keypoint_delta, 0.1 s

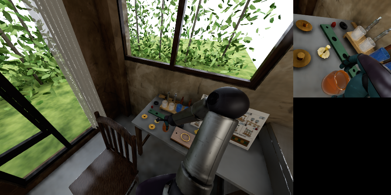R 168 702 510, 0 100 -1, 6 1 100, 68, tips 15 5 125, 24 88 126, 6 88 126, -10 40 66, -22 39 60. Base. Camera 1529, 0 62 79, 100 0 0

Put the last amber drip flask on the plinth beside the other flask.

R499512501500499504500499495t500499500i500500500m500500500r500500500l500500500
